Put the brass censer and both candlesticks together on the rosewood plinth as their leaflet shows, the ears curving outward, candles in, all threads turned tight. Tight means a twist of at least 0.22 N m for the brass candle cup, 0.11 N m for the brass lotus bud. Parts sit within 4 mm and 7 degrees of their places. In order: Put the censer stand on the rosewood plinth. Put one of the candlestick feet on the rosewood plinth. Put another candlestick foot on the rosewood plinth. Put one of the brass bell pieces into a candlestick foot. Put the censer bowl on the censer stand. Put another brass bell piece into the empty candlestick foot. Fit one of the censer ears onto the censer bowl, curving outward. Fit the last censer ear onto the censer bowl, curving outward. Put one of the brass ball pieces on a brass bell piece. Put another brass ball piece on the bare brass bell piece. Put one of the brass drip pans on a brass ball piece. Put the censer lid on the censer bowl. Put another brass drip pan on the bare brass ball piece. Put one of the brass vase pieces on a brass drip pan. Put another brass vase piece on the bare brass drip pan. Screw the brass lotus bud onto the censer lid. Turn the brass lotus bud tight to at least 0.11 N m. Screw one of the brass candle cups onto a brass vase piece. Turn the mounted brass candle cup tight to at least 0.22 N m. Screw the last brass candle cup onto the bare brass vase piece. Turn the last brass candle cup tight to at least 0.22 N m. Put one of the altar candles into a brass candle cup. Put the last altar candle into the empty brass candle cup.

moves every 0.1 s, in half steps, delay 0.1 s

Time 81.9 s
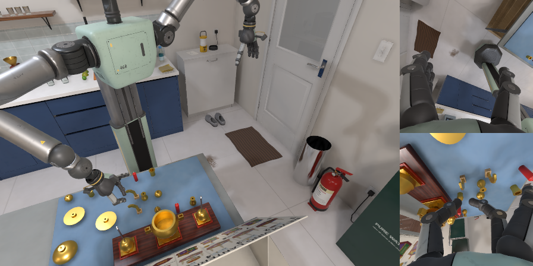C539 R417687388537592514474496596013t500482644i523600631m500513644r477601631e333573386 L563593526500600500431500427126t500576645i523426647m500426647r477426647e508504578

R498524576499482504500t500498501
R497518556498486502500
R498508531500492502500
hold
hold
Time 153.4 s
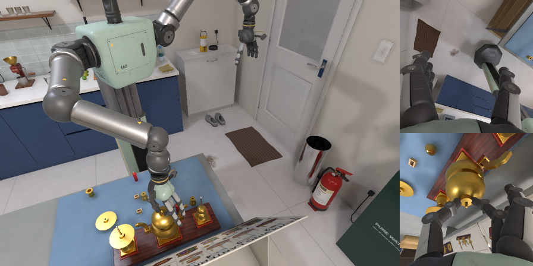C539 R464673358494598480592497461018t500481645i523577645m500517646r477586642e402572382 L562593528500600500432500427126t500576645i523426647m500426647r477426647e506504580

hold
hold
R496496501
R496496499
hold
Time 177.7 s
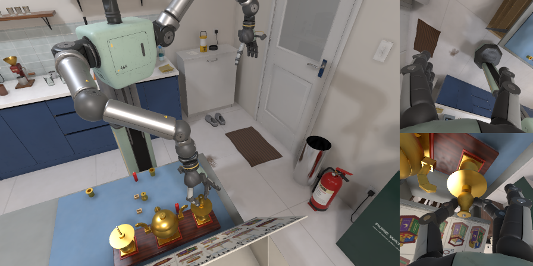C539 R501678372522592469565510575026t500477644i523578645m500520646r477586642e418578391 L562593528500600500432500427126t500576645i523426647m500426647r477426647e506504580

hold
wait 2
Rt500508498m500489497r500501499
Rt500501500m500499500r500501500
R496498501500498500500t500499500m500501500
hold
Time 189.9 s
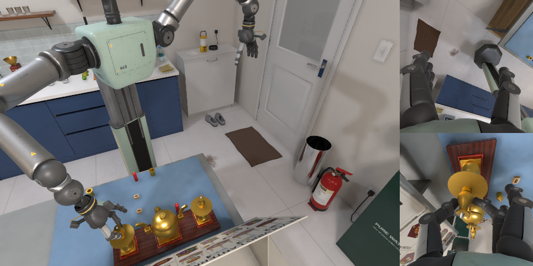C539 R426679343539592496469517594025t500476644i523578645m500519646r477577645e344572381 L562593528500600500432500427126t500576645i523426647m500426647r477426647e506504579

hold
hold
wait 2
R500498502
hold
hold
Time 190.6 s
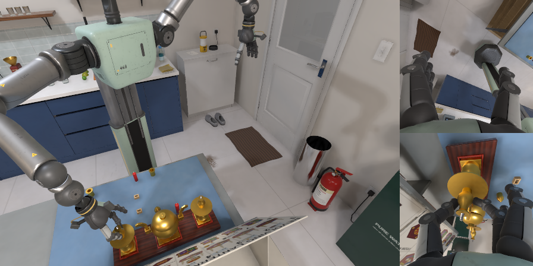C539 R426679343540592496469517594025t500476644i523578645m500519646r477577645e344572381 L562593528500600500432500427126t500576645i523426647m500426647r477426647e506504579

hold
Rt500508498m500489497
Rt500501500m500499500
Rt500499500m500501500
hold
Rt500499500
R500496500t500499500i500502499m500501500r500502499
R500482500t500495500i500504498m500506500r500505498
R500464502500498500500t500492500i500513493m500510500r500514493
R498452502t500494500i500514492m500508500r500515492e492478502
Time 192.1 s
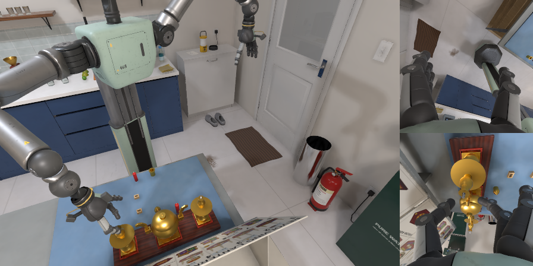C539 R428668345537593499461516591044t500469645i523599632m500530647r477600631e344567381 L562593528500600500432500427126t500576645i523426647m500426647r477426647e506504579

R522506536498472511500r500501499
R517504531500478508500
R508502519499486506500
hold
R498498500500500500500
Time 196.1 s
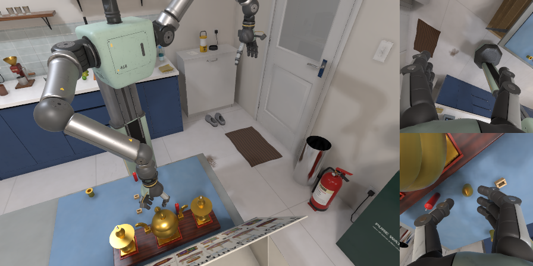C539 R450701383500600501401500514044t500467645i523529647m500529647r477529647e394579381 L562593528500600499432500427126t500576645i523426647m500426647r477426647e506504579

R496540501t500502500r500501500
R496544499e506540511
R498538498
R496528501
R498516502
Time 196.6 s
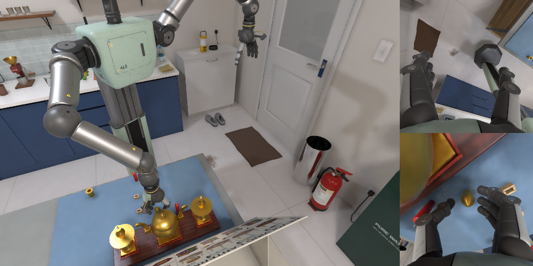C539 R450711383500600501401500514044t500468645i523529647m500529647r477530647e395586383 L562593528500600500432500427126t500576645i523426647m500426647r477426647e506504579

R498506502
hold
hold
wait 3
R496500499
hold
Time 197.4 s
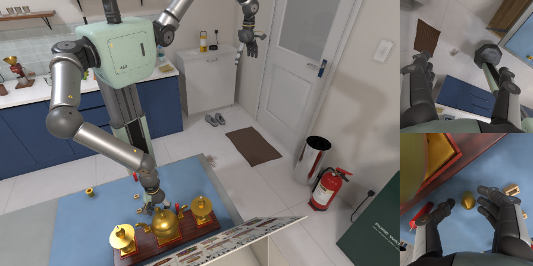C539 R450712383500600501401500514043t500468645i523529647m500529647r477530647e396588383 L562593528500600500432500427126t500576645i523426647m500426647r477426647e506504579

hold
R498498500
hold
Rt500502500i500498500m500498500r500498500
Rt500506500i500495500m500495500r500495500
R498498500500500498500m500495500r500495500
Rt500506500i500495500m500495500r500495500
Rt500506500i500495500m500495500r500495500
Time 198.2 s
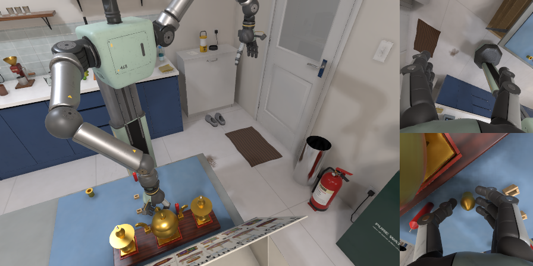C539 R450712383501600501401501515035t500473645i523525647m500525647r477526647e396588383 L562593528500600500432500427126t500576645i523426647m500426647r477426647e506504579

Rt500506500i500495500m500495500r500495500
Rt500506500i500495500m500500499r500495500
R498498500498498500500t500506500i500495500m500501500r500495500
Rt500500499i500495500r500495500
Ri500495500r500495500
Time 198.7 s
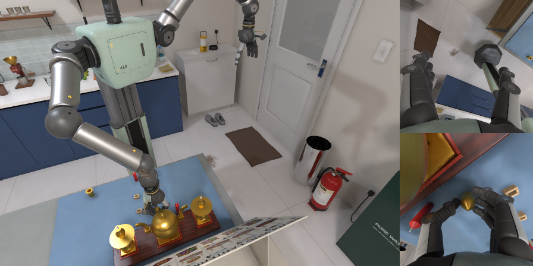C539 R450712383501600500401501514028t500480645i523517647m500525647r477518647e396588383 L562593528500600500432500427126t500576645i523426647m500426647r477426647e506504579

Ri500495500r500495500
Rt500499500i500495500r500495500
Ri500495500r500495500
Ri500495500r500495500
R498498500500498500500i500495500r500495500
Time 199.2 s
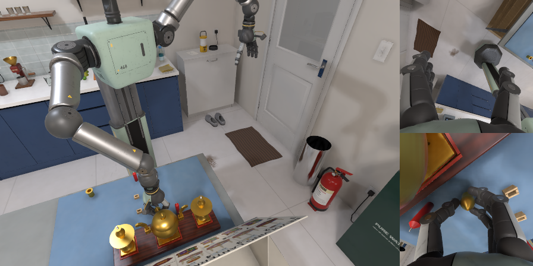C539 R450712383501600500401501514029t500478645i523511647m500524647r477512647e396588383 L562593528500600500432500427126t500576645i523426647m500426647r477426647e506504579

Ri500495500r500495500
Ri500495500r500495500
Rt500504499i500499499m500497499r500498499
Rt500509497i500498498m500494498r500497498
Rt500512496i500496497m500492498r500496497
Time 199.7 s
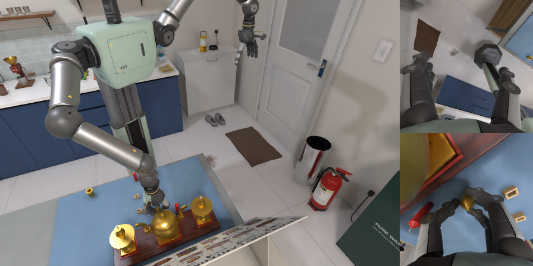C539 R450712383501600500401501513028t500478645i523505646m500524647r477506646e396588383 L562593528500600500432500427126t500576645i523426647m500426647r477426647e506504579

Rr500497498
R498498500500498500500i500498499m500491498
Rt500507498i500499500m500490497r500499500
R498496500m500489497
R498490500
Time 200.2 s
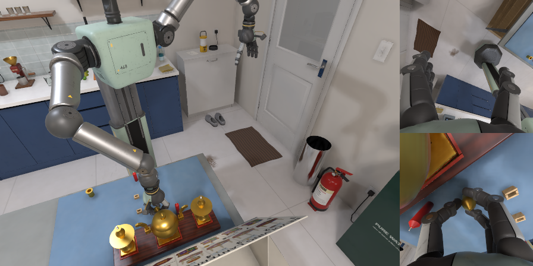C539 R450712383500600500401500512025t500482644i523502644m500525647r477503644e396587383 L562593528500600500432500427126t500576645i523426647m500426647r477426647e506504579

R498474500
R498454502
R498428500
R498410498502498500500
R502400491502488500500
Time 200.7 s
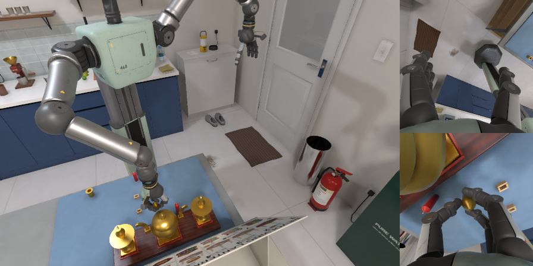C539 R450700383501600500401501512025t500482644i523502644m500525647r477503645e393582381 L562593528500600500432500427126t500576645i523426647m500426647r477426647e506504579

R508396480500472500500
R519404463500452500500
R528410449500432500500e521436502
R532418440500418502500e534438507 Le505500493
R535420431500410502500
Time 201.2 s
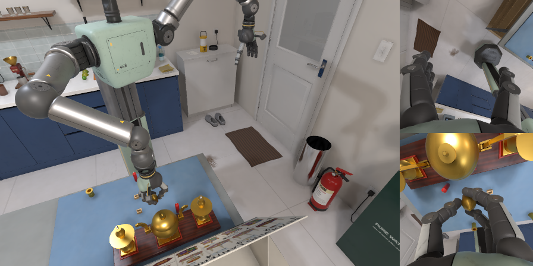C539 R456672371501600500408501461025t500482644i523502644m500525647r477503645e392561379 L562593528500600500432500427126t500576645i523426647m500426647r477426647e507503579

R531432432500410502500e537468513
R535436433500412498500
R523482454500434500500
R511522475498464500500
R500528492500486500500
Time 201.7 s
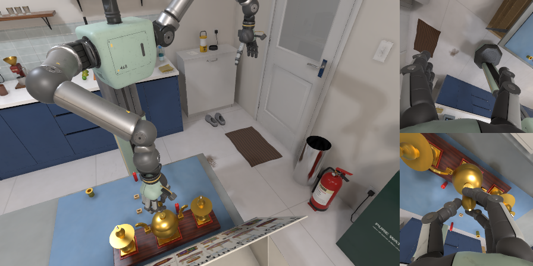C539 R464665358500600501450501414025t500482644i523502644m500525647r477503645e402557382 L562593528500600500432500427126t500576645i523426647m500426647r477426647e506504579

R497510496
hold
R496498503498500498500
hold
Rm500488496
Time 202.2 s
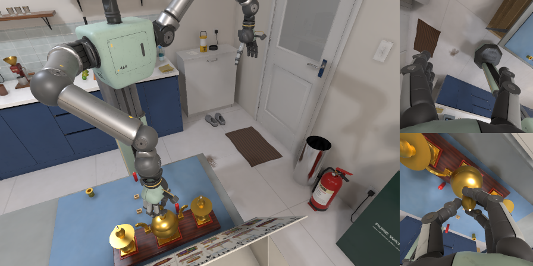C539 R464666357501600500451500413025t500482644i523502644m500525647r477503645e401557382 L562593528500600500432500427126t500576645i523426647m500426647r477426647e506504580

R498500502
R501506504494500501500
R501512504490500502500
R501514504490500502500
R499514504
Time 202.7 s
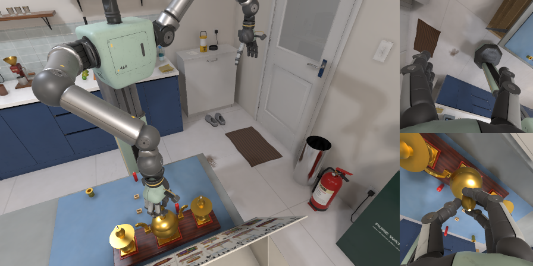C539 R464669358500600495451495413025t500482644i523502644m500524647r477503645e403558383 L562593528500600500432500427126t500576645i523426647m500426647r477426647e506504579

R498514502
R496512501
R496506501
hold
hold
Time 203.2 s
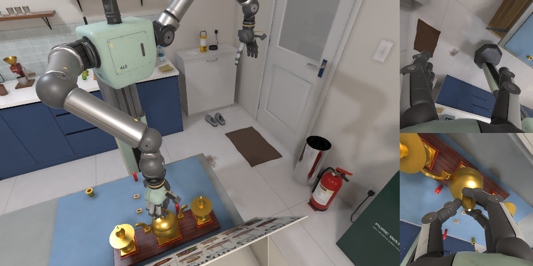C539 R464671358499600494451495413025t500482644i523502644m500524647r477503645e404560383 L562593528500600500432500427126t500576645i523426647m500426647r477426647e506504580

hold
R496500501
R496502501500502500500
hold
R498500500500506500500
R498498500500526498500
R500498500500548498500
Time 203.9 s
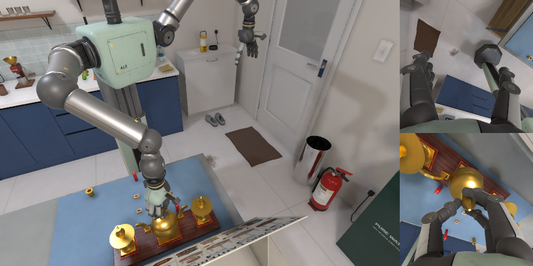C539 R464672358499600495447495415025t500482644i523502644m500524647r477503645e404561383 L562593528500600500432500427126t500576645i523426647m500426647r477426647e506504580

R500500498500572500500
R500500498500592500500
R500498498500602500500
R497498496500604500500
R495500497500604500500
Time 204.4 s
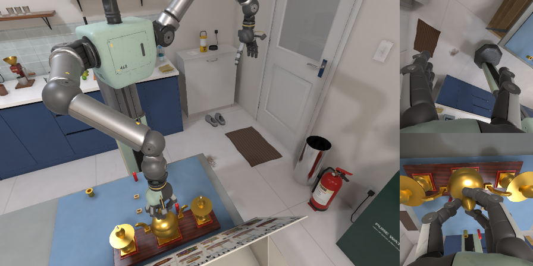C539 R465672357496600496406495467025t500482644i523502644m500524647r477503645e405566383 L562593528500600500432500427126t500576645i523426647m500426647r477426647e506504579

R496500499500602500500r500501501
R496498499500602500500
R494500499500600500500t500506498r500499500e509510506
R494500499500602500500
R494498499498602500500e503502504
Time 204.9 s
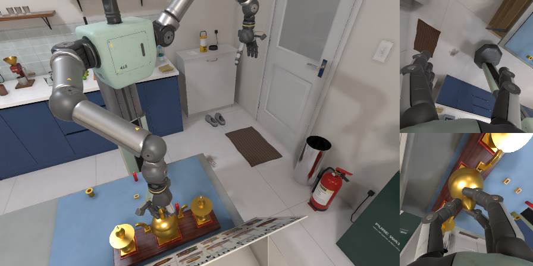C539 R464672356495600502425495566024t500482644i523502644m500524646r477503645e406572384 L562593528500600500432500427126t500576645i523426647m500426647r477426647e506504580

R492498502500602500500
R492498502500604500500e496504499
R492500502500604500500e495506497
R492498502500600500500e491506496
R493498504500604500500e487512495
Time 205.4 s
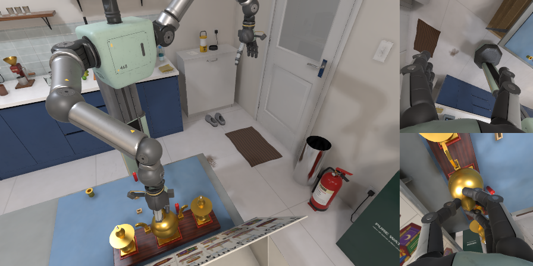C539 R464672356498600505500495600024t500482644i523502644m500524646r477502645e403572383 L562593528500600500432500427126t500576645i523426647m500426647r477426647e506504580

R493500504500604500500e483516495
R495500503500602498500e484506493
R495500505500602500500
R495498505500602500500
R495500507500602500500
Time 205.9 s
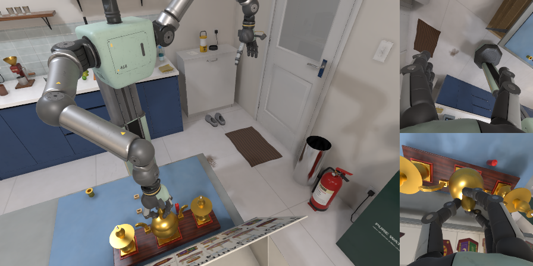C539 R463672356503600505582495557024t500482644i523502644m500523646r477502645e397575381 L562593528500600500432500427126t500576645i523426647m500426647r477426647e506504580

R497500507500604500500e489506498
R497500507500604500500
R499498506500604500500
R499500506500602500500e498514502
R501500504500604500500t500507498r500499499
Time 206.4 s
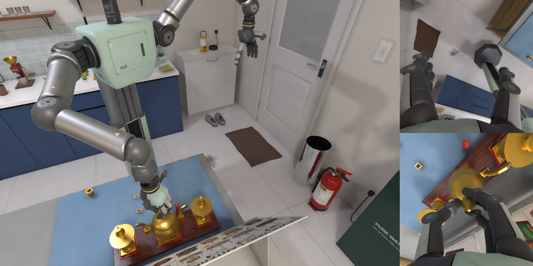C539 R463672358506600500590495457024t500482644i523502644m500523646r477502645e392579380 L562593528500600500432500427126t500576645i523426647m500426647r477426647e506504579

R501498504500600500500
R501498504500590500500
R501498504498574500500
R500498502498544500500
R498498502500516498500
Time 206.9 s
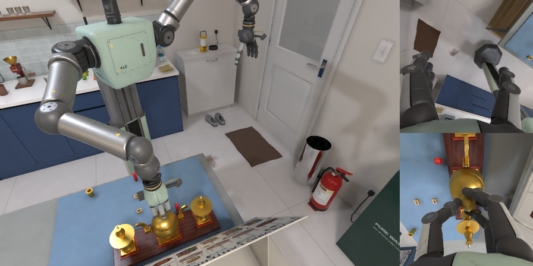C539 R463673358504600496532495406024t500482644i523502644m500523646r477501644e393582381 L562593528500600500432500427126t500576645i523426647m500426647r477426647e506504579

hold
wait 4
R496500503
hold
hold
Rt500505498m500492498
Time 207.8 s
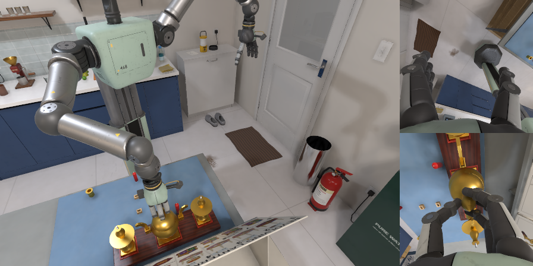C539 R463673358504600496530495405024t500482644i523502644m500524646r477501644e392582381 L562593528500600500432500427126t500576645i523426647m500426647r477426647e506504579

R498500502500498500500t500502500m500497500
Rt500499500m500500501
R498498502500498500500i500501500m500501500r500501500
R498498502500498500500t500498500i500502500r500502500
R498498500500498500500m500501499
R498498500500498500500t500497500i500504500m500502499r500504500
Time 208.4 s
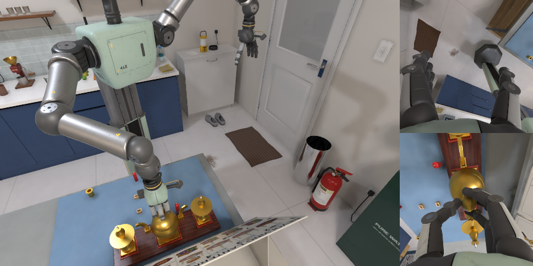C539 R463673358504600496531495405027t500481644i523502644m500526647r477502644e393582381 L562593528500600500432500427126t500576645i523426647m500426647r477426647e506504579

R498498500500494500500t500493500i500510501m500506499r500512501
R496496501500474500500t500489500i500518502m500509500r500522502
R496494499502452502500t500487500i500521502m500512500r500529501e514478499
R493494497503426504500i500519502m500509501r500520502e518464498
R495494497501410504500t500495501m500504501r500510501
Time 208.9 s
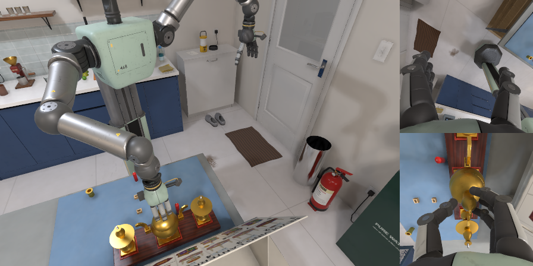C539 R463672358504600498556496417049t500470645i523521646m500536646r477526646e394578381 L562593528500600500432500427126t500576645i523426647m500426647r477426647e506504579

R493496497501402504500t500499500i500507500r500502501e523468501
R493494495500400502500m500498500
R495492495500398502500t500501500m500497500e519470504
R495496497499396504500m500497500e524476507
R499496494498400502500m500497500
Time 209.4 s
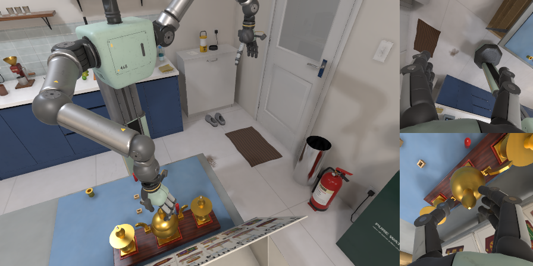C539 R462671357501600501600499495052t500467645i523531646m500537647r477531647e398570381 L562593528500600500432500427126t500576645i523426647m500426647r477426647e506504580

R497498496500398500500m500497500
R499498496500396500500m500497500
R500498498500398500500m500497500
R500498498500400500500m500497500
R500498498498398500500
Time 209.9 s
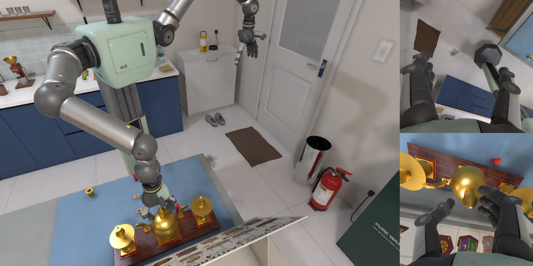C539 R462671356500600500562499578048t500468645i523531646m500533647r477531647e400566382 L562593528500600500432500427126t500576645i523426647m500426647r477426647e506504580

R500498500500398500500
R500498500500400500500
R500498500500400500500e513496503
R500500502500398500500e509508502
R500500502500398500500e506514501
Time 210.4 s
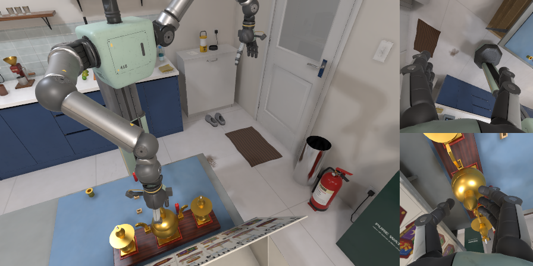C539 R463671355500600500472500596047t500468645i523531646m500532647r477531647e402563382 L562593528500600500432500427126t500576645i523426647m500426647r477426647e506504580

R498498502500406500500
R498498502500440500500
hold
hold
hold
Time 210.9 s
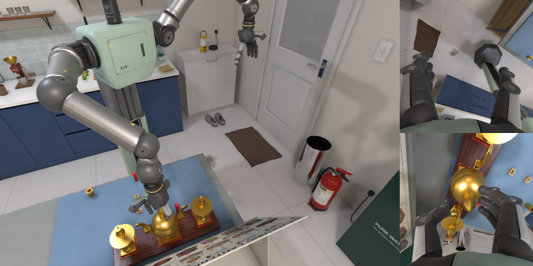C539 R464671356500600500426500567047t500468645i523531646m500532647r477531647e403563383 L562593528500600500432500427126t500576645i523426647m500426647r477426647e506504579

R499500506500458498500t500503500i500497500m500496500r500496500e500510502
R502498510500414498500t500505500i500495500m500494500r500495500
R502498508500398500500r500495500e509504504
R499498506500398500500t500505500i500495500m500494500r500495500e507506503
R499498506500398500500t500505500i500495500m500494500r500495500
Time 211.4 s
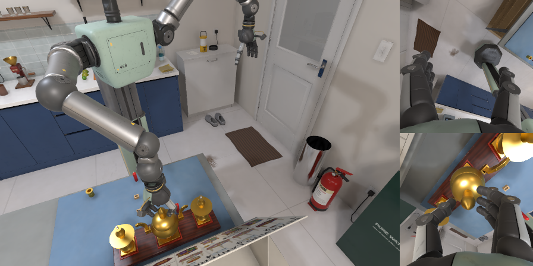C539 R465671357501600500401501514038t500471645i523527646m500527647r477526647e403563382 L562593528500600500432500427126t500576645i523426647m500426647r477426647e506504580

R497498505500396500500t500505500m500498499r500495500e506502501
R497498507500398500500t500505500i500495500m500500499r500495500e502510500
R495498503500400500500t500505500i500496500r500495500
R496498503500410500500t500505500i500496500r500495500
R496498503500426500500t500505500i500496500r500495500
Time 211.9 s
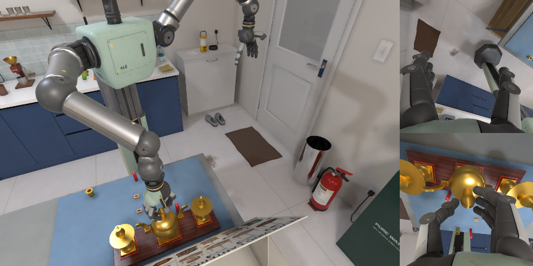C539 R464671358501600500430501429030t500478645i523520646m500525646r477519647e403561383 L562593528500600500432500427126t500576645i523426647m500426647r477426647e506504579

R496498503500458500500t500505500i500496500r500495500
Rt500499500i500496500r500495500
Rt500499500i500496500m500499500r500495500
Ri500496500m500499500r500495500
R496500501500504498500i500495500r500495500
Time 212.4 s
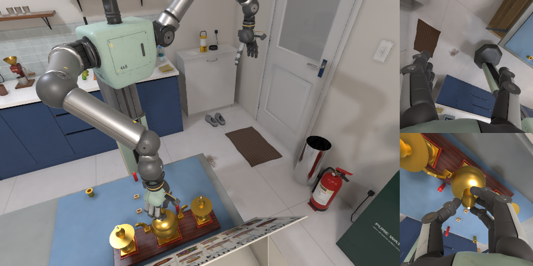C539 R464671358500600501450501413030t500479645i523515646m500527647r477512647e404560383 L562593528500600500432500427126t500576645i523426647m500426647r477426647e506504579

Ri500495500r500495500
R496498503500502500500i500495500r500495500
R496498503500502500500i500495500r500495500
R496498501500504500500i500495500
R496498501500508500500t500501500i500497500r500499500
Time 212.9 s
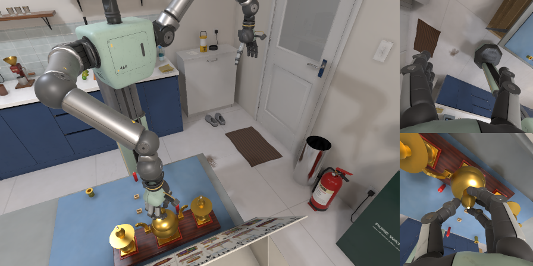C539 R464671358501600500448501414030t500479645i523509647m500526647r477505647e403560383 L562593528500600500432500427126t500576645i523426647m500426647r477426647e506504579

R498498502500526500500t500504499i500499499m500498500r500499499
R498500500500550500500t500506498i500498498m500497499r500498498
R500500498500576500500t500506498r500498499
R500498498500596500500t500506498m500496499
R498498498500604500500t500506498m500495499r500499500
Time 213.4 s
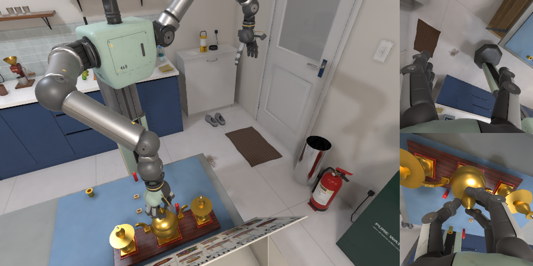C539 R465671358501600500416501446027t500481645i523507646m500526646r477503646e402564382 L562593528500600500432500427126t500576645i523426647m500426647r477426647e506504580

R497498496500608500500t500506498i500498499r500498499
R497498496500606500500t500507498i500497499m500494499
R497498496500608500500t500508497m500493498r500498499
R496500499500608500500t500509497
R494500499500608500500i500497499m500492498r500498499
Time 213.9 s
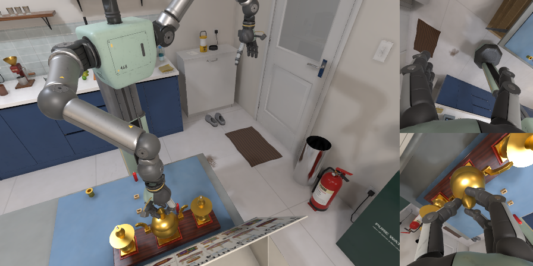C539 R465671357501600500409500542027t500482644i523506646m500526647r477501645e400571382 L562593528500600500432500427126t500576645i523426647m500426647r477426647e506504580

R494498499500606500500e504518501
R494498499500606500500m500491498
R494498501500608500500i500498500e503504504
R492500502500608500500e503496504
R493500504500608500500e504502501
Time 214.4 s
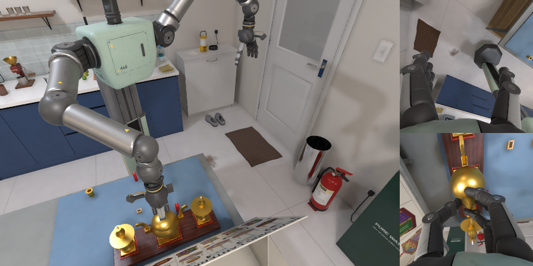C539 R464671356500600500486500599026t500483644i523506646m500526646r477499644e399573382 L562593528500600500432500427126t500576645i523426647m500426647r477426647e506503580

R493500504500608500500e502504502
R493498504500608500500e500502502
R495498505500608500500e506500501
R495500507500606500500e506504501
R497498507500606498500e504502499
